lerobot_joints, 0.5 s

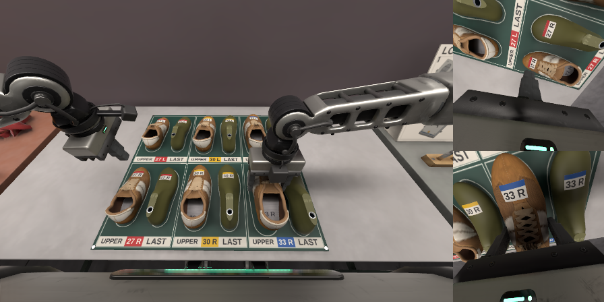R joints 90 38 -104 127 -89 79 -92, 286 -107 68, -16 0 -99, 0 -100 0, 76. L joints 76 74 -76 130 -98 90 -32, 348 277 121, 10 1 -100, -99 -4 -10, 0. Torso joints 362. Base. Head 0 53. Camera 114 0 447, 61 0 -80, 0 -100 0
{"right_j1.pos": 90.2, "right_j2.pos": 37.8, "right_j3.pos": -103.8, "right_j4.pos": 126.7, "right_j5.pos": -88.8, "right_j6.pos": 79.0, "right_j7.pos": -92.0, "right_grip.pos": 69, "left_j1.pos": 76.0, "left_j2.pos": 73.6, "left_j3.pos": -76.3, "left_j4.pos": 130.2, "left_j5.pos": -97.7, "left_j6.pos": 90.0, "left_j7.pos": -31.9, "left_grip.pos": 0, "t1.pos": 362.2, "forward.pos": 0.0, "left.pos": 0.0, "turn_left.pos": 0.0, "pan.pos": 0.1, "tilt.pos": 52.7}

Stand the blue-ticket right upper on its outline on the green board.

{"right_j1.pos": 85.3, "right_j2.pos": 36.9, "right_j3.pos": -107.2, "right_j4.pos": 124.1, "right_j5.pos": -95.2, "right_j6.pos": 75.8, "right_j7.pos": -92.3, "right_grip.pos": 66, "left_j1.pos": 76.0, "left_j2.pos": 73.6, "left_j3.pos": -76.3, "left_j4.pos": 130.3, "left_j5.pos": -97.7, "left_j6.pos": 90.0, "left_j7.pos": -31.9, "left_grip.pos": 0, "t1.pos": 362.2, "forward.pos": -0.1, "left.pos": 0.0, "turn_left.pos": 0.0, "pan.pos": 0.1, "tilt.pos": 52.6}
